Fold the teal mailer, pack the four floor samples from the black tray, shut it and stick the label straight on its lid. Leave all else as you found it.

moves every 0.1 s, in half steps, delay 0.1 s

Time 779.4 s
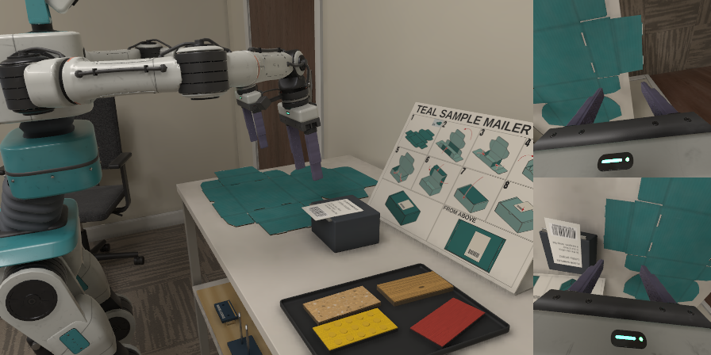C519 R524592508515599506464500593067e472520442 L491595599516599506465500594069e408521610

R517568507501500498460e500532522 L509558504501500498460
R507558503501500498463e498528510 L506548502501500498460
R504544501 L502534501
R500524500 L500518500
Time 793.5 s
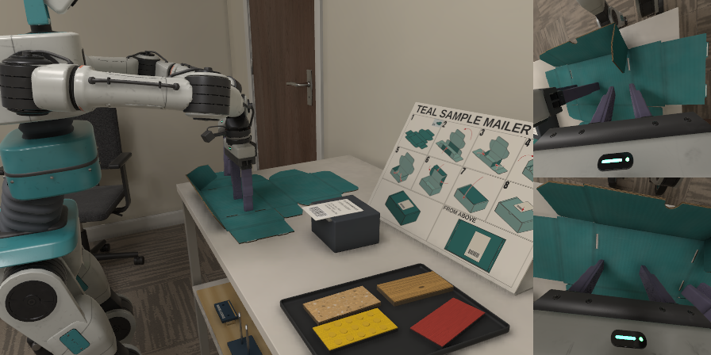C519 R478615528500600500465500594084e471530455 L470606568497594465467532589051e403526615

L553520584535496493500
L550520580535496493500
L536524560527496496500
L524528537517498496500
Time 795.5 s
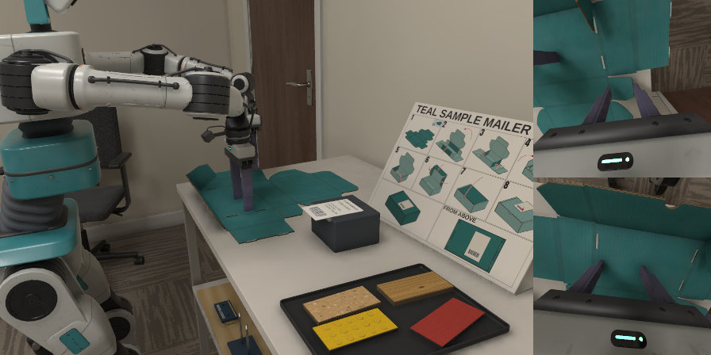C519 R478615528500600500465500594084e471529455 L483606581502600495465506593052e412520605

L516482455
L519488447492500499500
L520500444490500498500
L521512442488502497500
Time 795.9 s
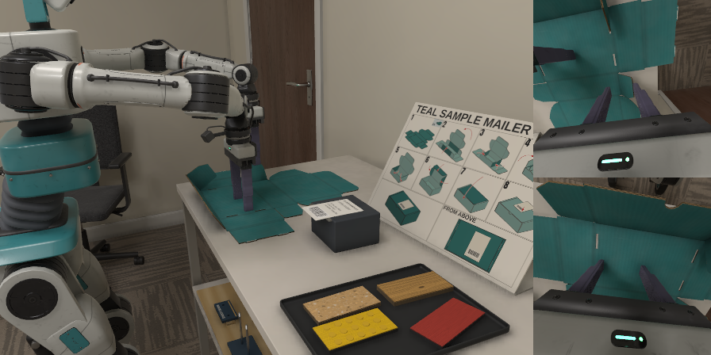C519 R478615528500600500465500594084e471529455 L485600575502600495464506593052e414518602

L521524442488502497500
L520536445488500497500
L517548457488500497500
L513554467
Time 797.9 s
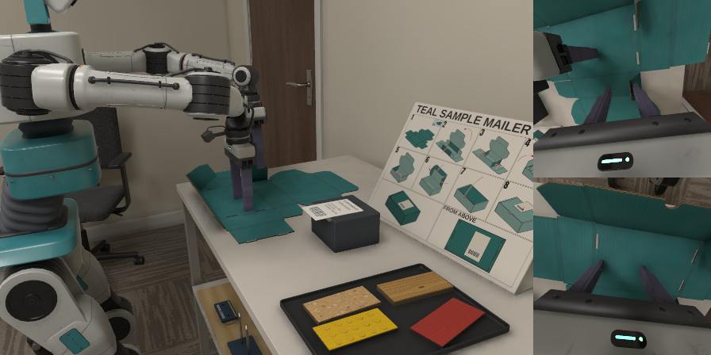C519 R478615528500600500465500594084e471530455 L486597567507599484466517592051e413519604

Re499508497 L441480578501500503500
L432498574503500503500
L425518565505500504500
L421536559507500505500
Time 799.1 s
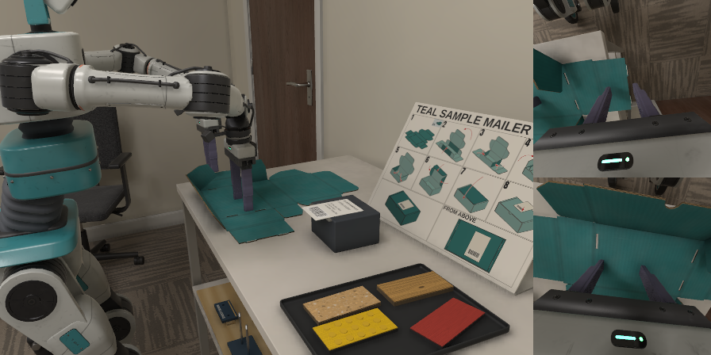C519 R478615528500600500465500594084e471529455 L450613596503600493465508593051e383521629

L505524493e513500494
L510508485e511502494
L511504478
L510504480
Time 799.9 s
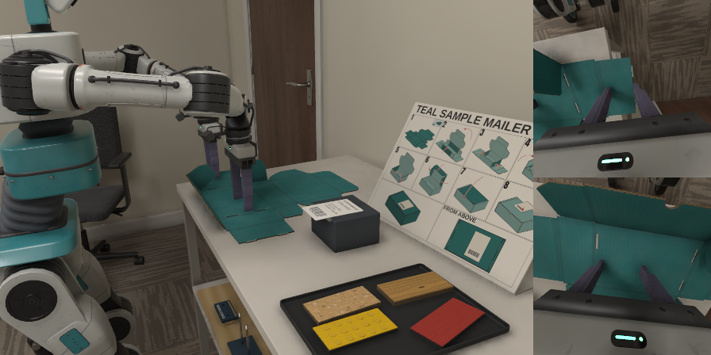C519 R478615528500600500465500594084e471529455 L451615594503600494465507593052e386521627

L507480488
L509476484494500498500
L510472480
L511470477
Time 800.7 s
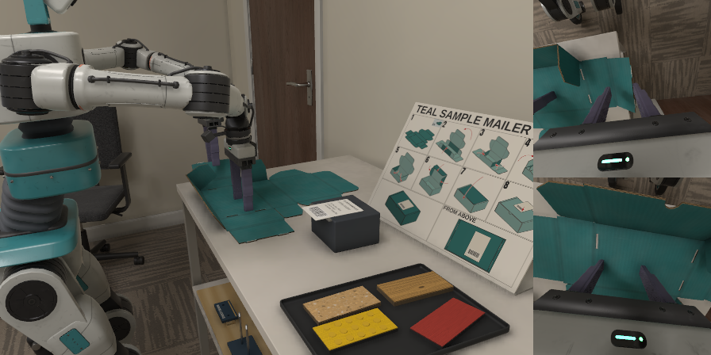C519 R478615528500600500465500594084e471529455 L453602588503600492465508593051e387516627

L518486460498500499500
L518494460500500500500e532490480
L517506462506500502500
L515516467509500504500
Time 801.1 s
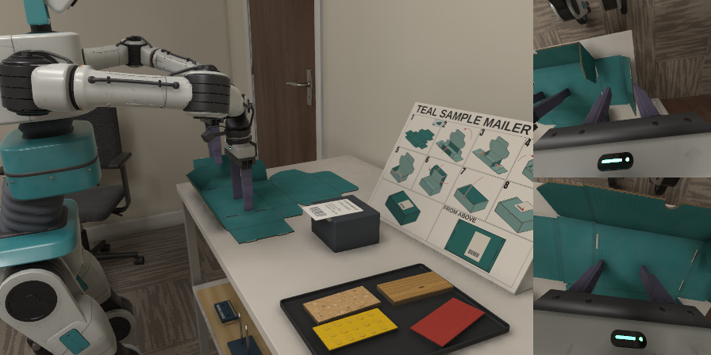C519 R478615528500600500465500594084e471529455 L456600580503600493465508593051e391515624

L512520475509500504500
L508518486507500503463
L494512519509500504500
L485506548511500504500
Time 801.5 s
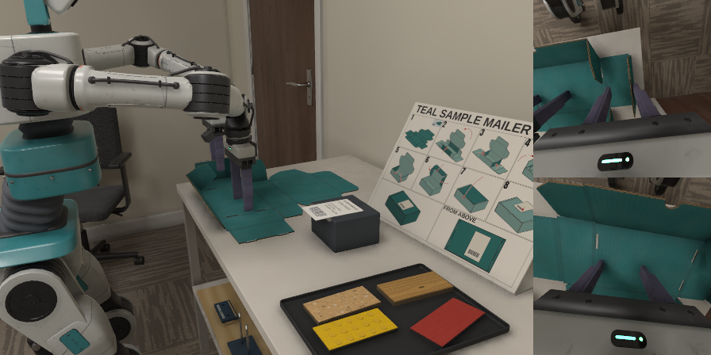C519 R478615528500600500465500594084e471529455 L457604578500600502465498594051e399515619

L489502539
L496502516
hold
L502504501502500501486
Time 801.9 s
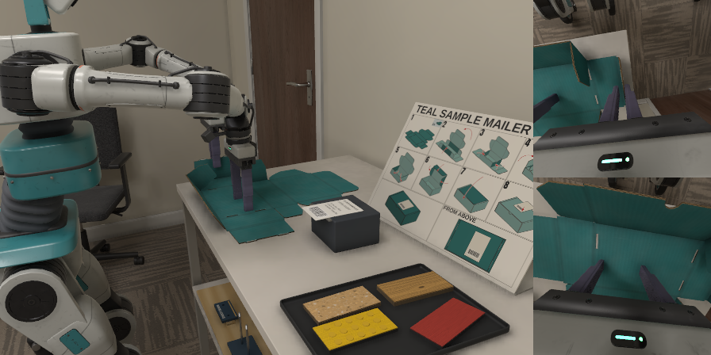C519 R478615528500600500465500594084e471529455 L455604583499600504465495593014e397514620

hold
L504502500
L504494500
L505484498502500501500
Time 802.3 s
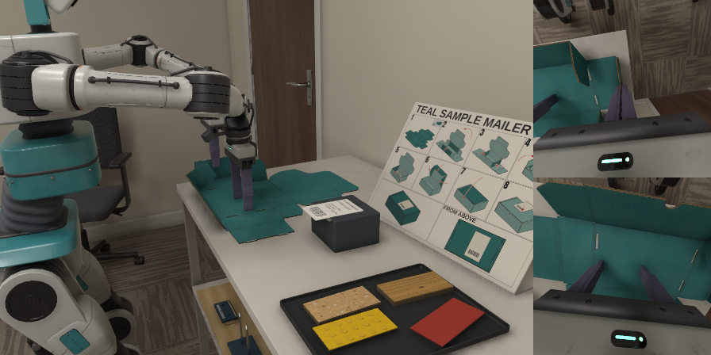C519 R478615528500600500465500594084e471529455 L455603583499600506465494593002e397514620

L506472491506500502500
L508464486509500504500e521474480
L511458477509500504500e529468471
L516456465511500504500
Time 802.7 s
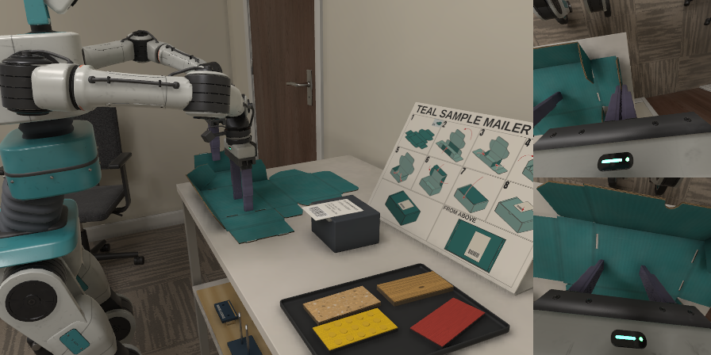C519 R478615528500600500465500594084e471529455 L456595580496599512465487593002e401509616

L521460452515500506500
L523468447515500506500
L517482462507500503500
L509498484
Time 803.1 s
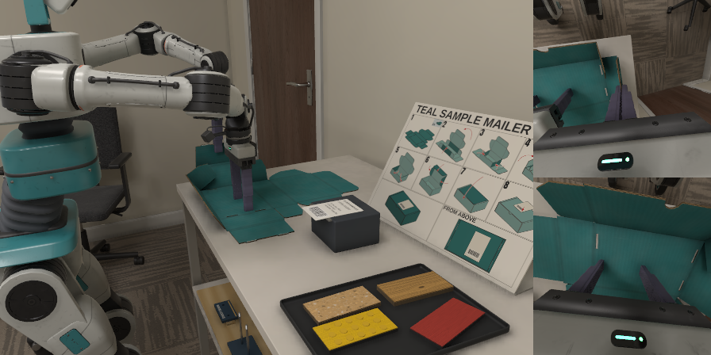C519 R478615528500600500465500594084e471529455 L459588571492597524466475591002e410505606

hold
hold
L504502501500500500500
hold
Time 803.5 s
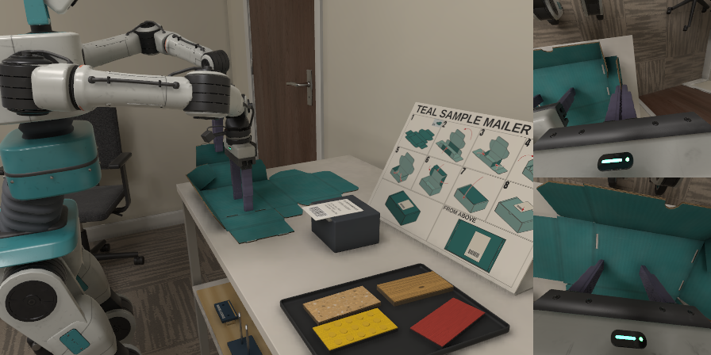C519 R478615528500600500465500594084e471529455 L459587571492597523466475591002e411505604

hold
hold
L504502500500500500538
hold
hold
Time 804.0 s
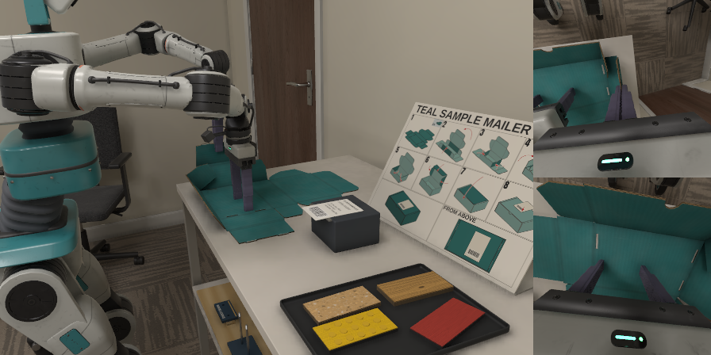C519 R478615528500600500465500594084e471529455 L459587571492597523466475591002e411505604

hold
L502502501
hold
hold
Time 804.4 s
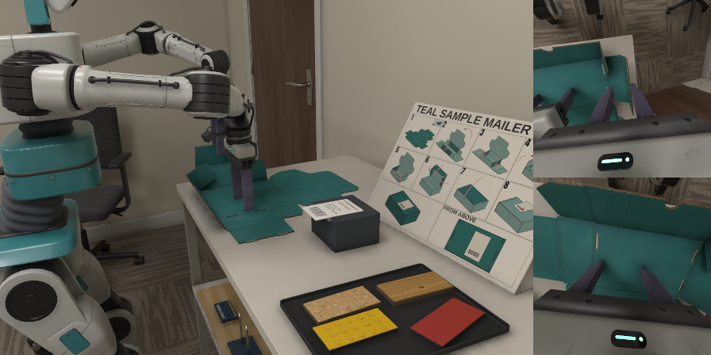C519 R478615528500600500465500594084e471529455 L459587571492597523466475591040e411504604

L500490504497500501500
R499526497 L499474508
R498508488 L499476508
R496484479500498500460
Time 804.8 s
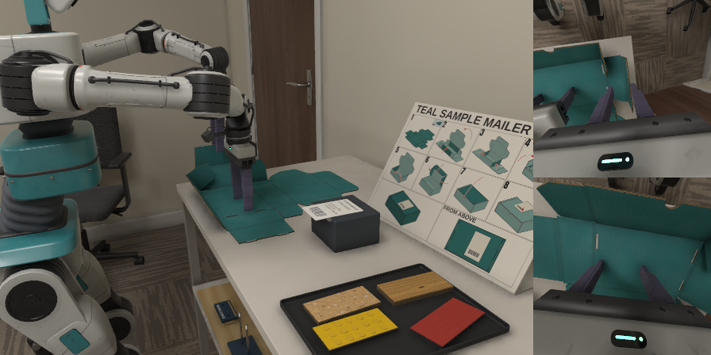C519 R478615528500600500465500594084e471529455 L459583572492597522466476591040e410503606

R488452465500498500460 L502500501500500500500
R479424455502498501460 L501500498
R466422445 L508500480491500496500
R458430438498500499460e500456435 L520504454481500493500
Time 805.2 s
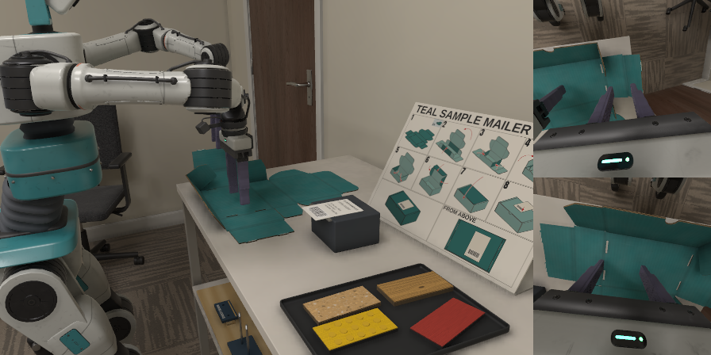C519 R475604519500600501463499593067e472522443 L459583571492597522466477591040e410503606

R449446432499502493460e494462433 L530512435476500490500
R441464427499502487462e490470438 L535522423472500489540
R436484423498500482500 L532544431478500491540
R434498422497500480500 L526564446485500494540
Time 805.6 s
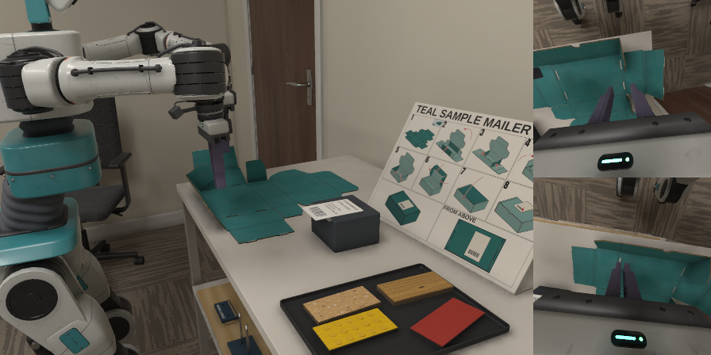C519 R463593504508600501464502593000e470516429 L466587557499600503465496594040e412509604

R439512431497502480500 L519576462493500497540
R450526441497502481500 L511582478498500499519e517536479
R474544464498502488500 L506576491e513534484
R496558488500500496500 L501564496502500501500e509532488
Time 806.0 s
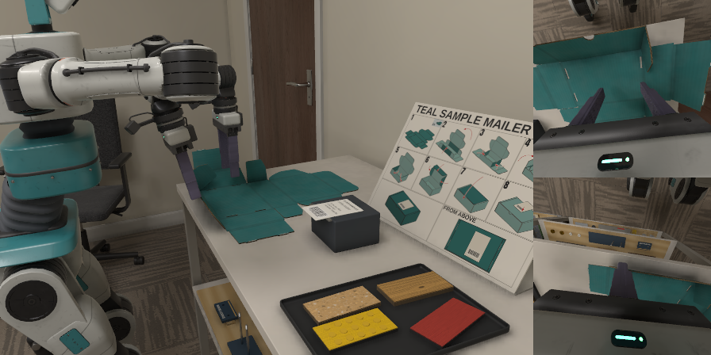C519 R451597490523597500466508594000e469519424 L469603550500600499465501594084e416518599

R506560500 L501552498
R507552503 L503544499501500498500
R506532502e501508509 L500534500
Re500500504 L500524500
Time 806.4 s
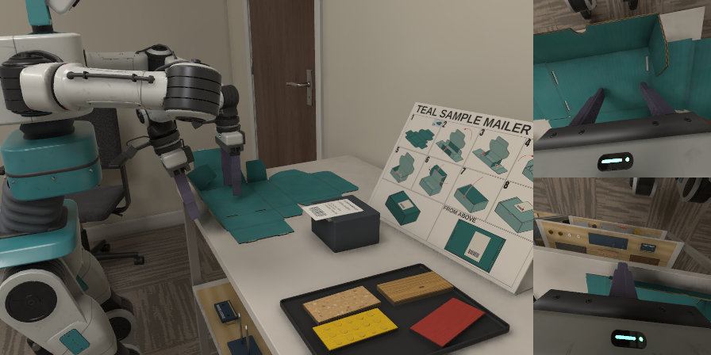C519 R452608490524597500466509594000e469524425 L470613549500600500465500594084e417522598

L500520500
L500526500
L500528500
hold
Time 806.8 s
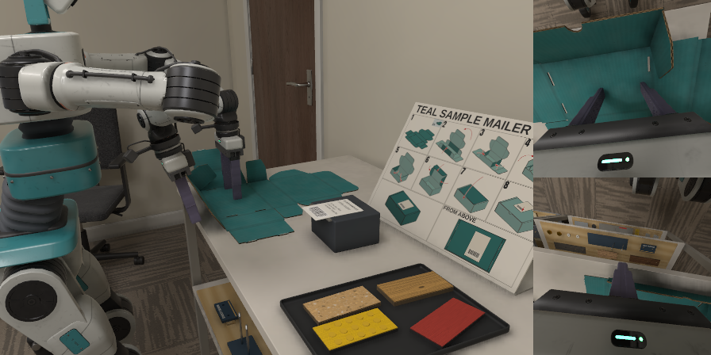C519 R452609490524597500466509594000e469524426 L470615549500600500465500594084e417523597

hold
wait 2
R506502502
hold
hold
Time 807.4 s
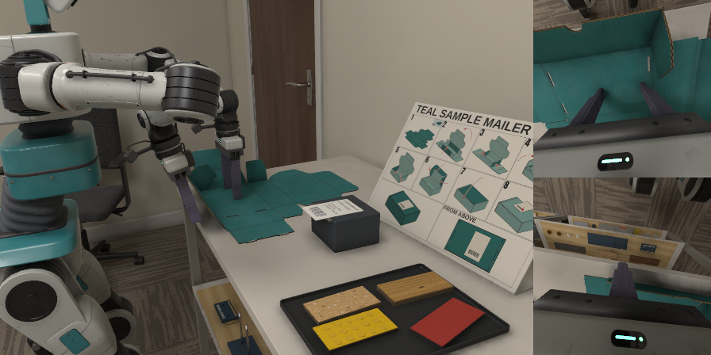C519 R453609490524597500466509594000e469524426 L470615549500600500465500594084e417523597

hold
R540502503510498502500
R573502506519498506500
R572502507524498510500
R556502511523496513500
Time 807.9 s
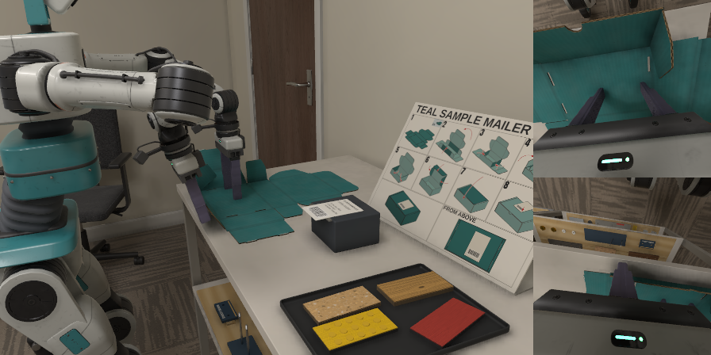C519 R462609491521597509465499594000e465523413 L470615549500600500465500594084e417524597

R548502519519496518500
R544502530515498521500e496494490
R537502543512498524500e509494514
R528500548509496527500
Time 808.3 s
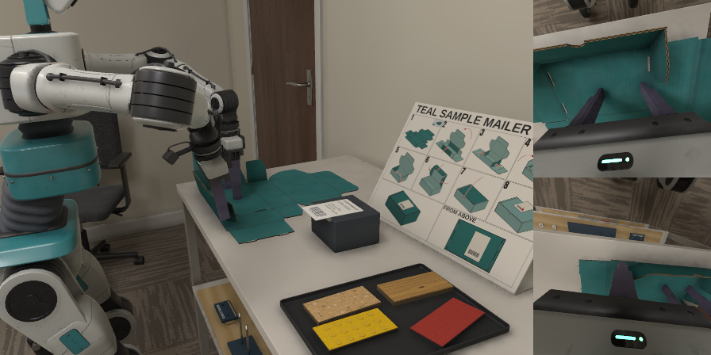C519 R470609495509597521464483592000e462523408 L470615549500600500465500594084e417524597

R517500543507496525500
R506502535510498519500
R501502530510498517500
R500502528508498518500
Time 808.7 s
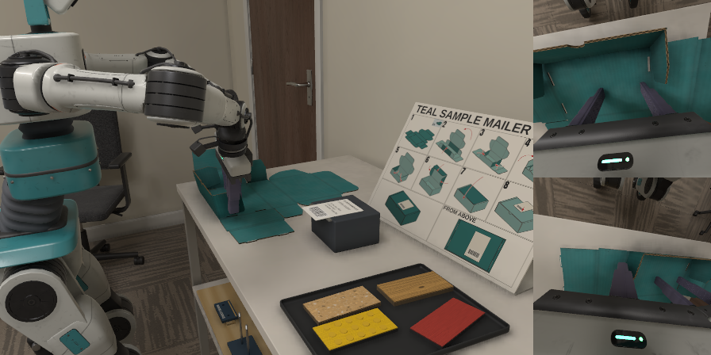C519 R474609504489595529466469589000e466525415 L470615549500600500465500594084e417524597

R493502534506496522500
R486502542507494525500
R476502540506492524500
R467504534503492520500
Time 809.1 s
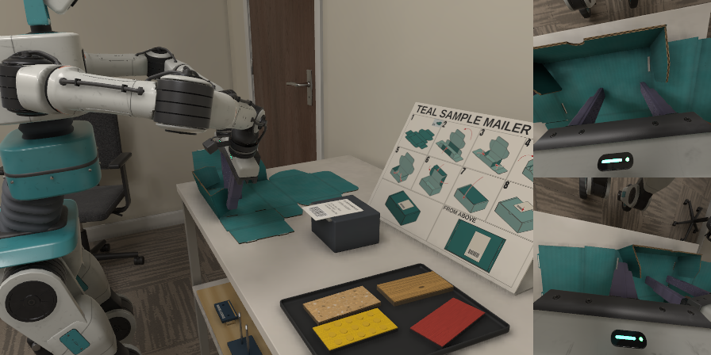C519 R471609512472590533469459586000e468529422 L470615549500600500465500594084e417524597

R463502524501494513500
R464502514499496508500
R477502508
hold
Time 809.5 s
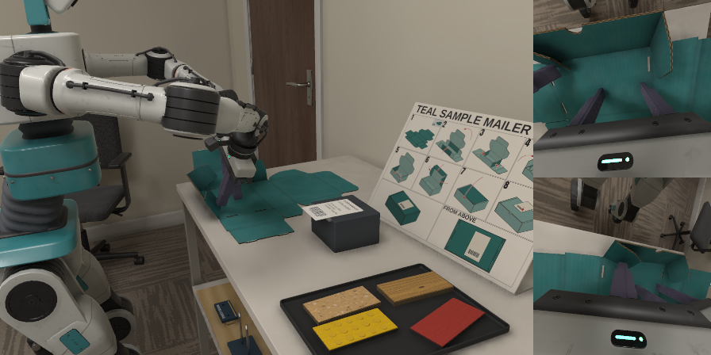C519 R463609517463587531469456584000e469531426 L470615549500600500465500594084e417524597

hold
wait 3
R503504499
hold
hold
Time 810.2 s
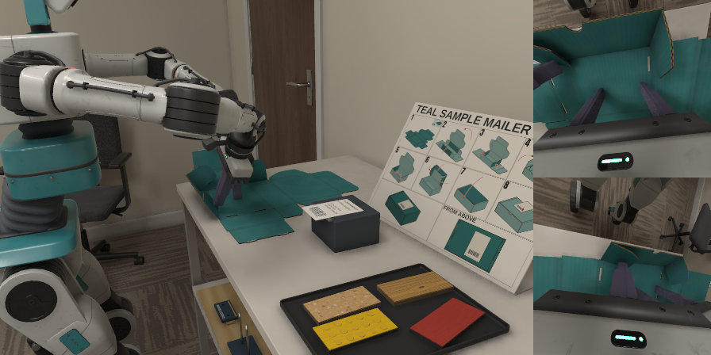C519 R463609517463587532469456584000e469531426 L470615549500600500465500594084e417524597

hold
R527496502e503492508
R552486506e506488517
R568480508e507490525
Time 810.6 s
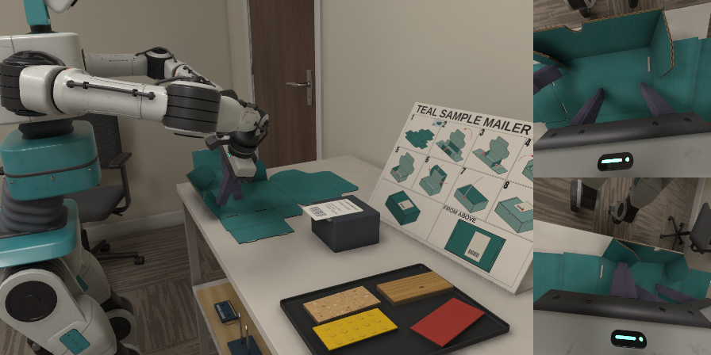C519 R466608517463587532469456584000e469530426 L470615549500600500465500594084e417524597

R572480507499500497540
R583490497492502488540
R589504486486502481540
R593516477482504476540
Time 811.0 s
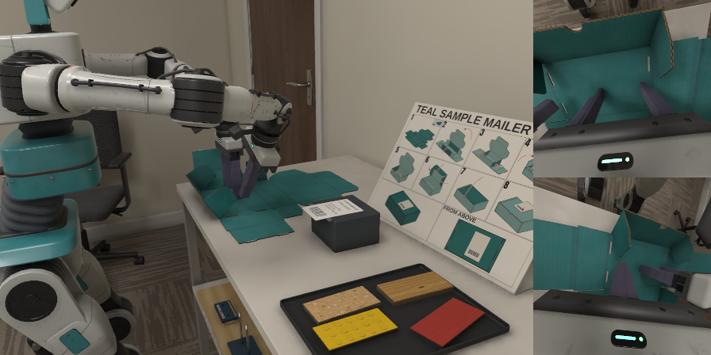C519 R482605517468590528467461586000e471528432 L470615549500600500465500594084e417523597

R595520471479506472540
R595518471478506470525e506476533
R588520473479504472500
R568524480485504479500
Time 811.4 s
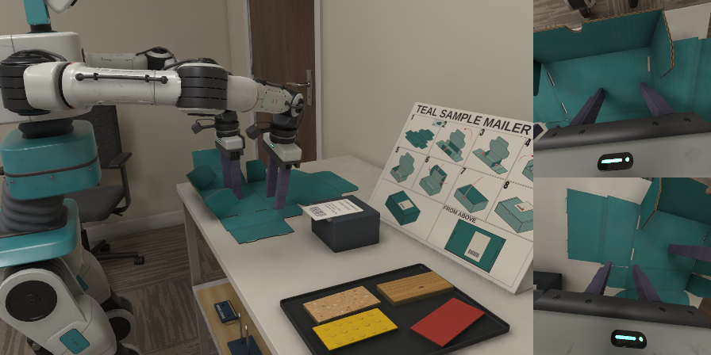C519 R502608510488598514464482592050e472524438 L470615549500600500465500594084e417523597

R542532487488502487500
R522534494
R508532501499500497500
R501522509
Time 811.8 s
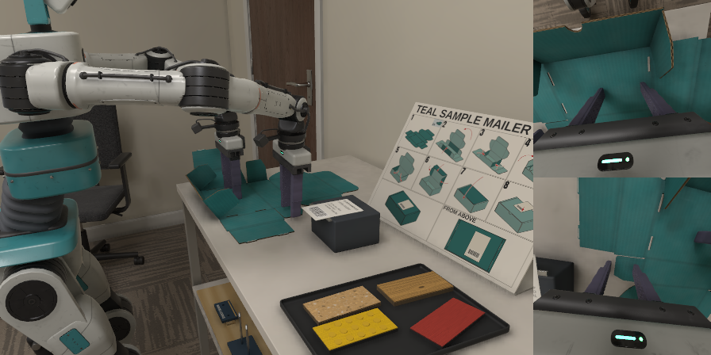C519 R510615508496600508464492593050e472526444 L470615549500600500465500594084e417523597

R496508516
R493506523
R493504523 L500528500
R496500516
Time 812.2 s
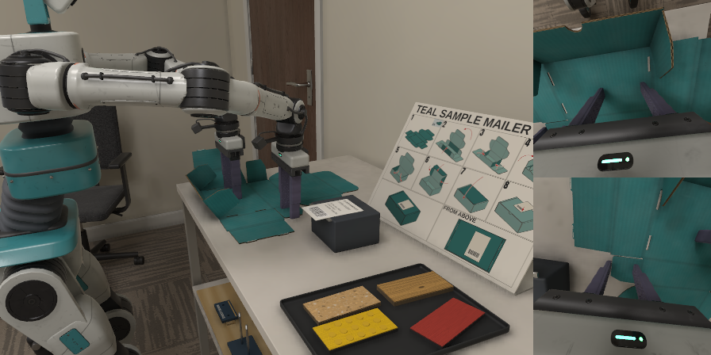C519 R509615510498600506465493593051e472526446 L470615549500600500465500594084e417523597

R497496514
R497490514
R497484514
R496482516
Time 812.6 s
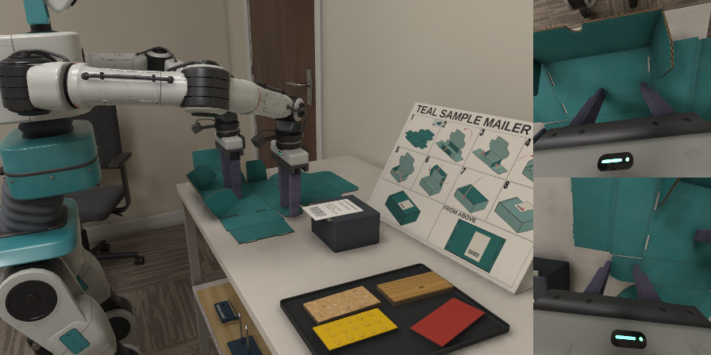C519 R509613510498600506465493593051e472525446 L470615549500600500465500594084e417523597

R495480517
R494476521e501484503
R492472525e501478507
R489472532e501486509
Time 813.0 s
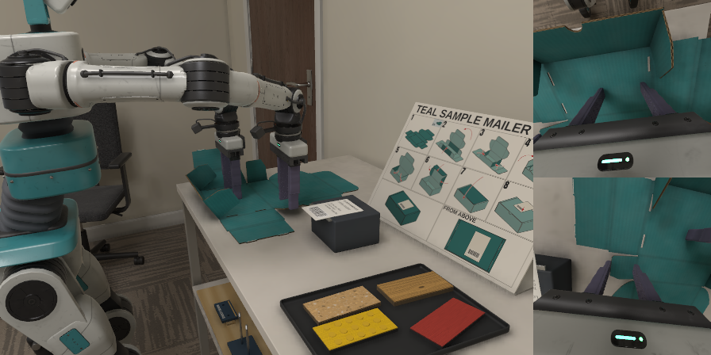C519 R509607512498600506465494593052e472522446 L470615549500600500465500594084e417523597

R487476538e500490515
R484482545
R482488551
R480500555507498503500
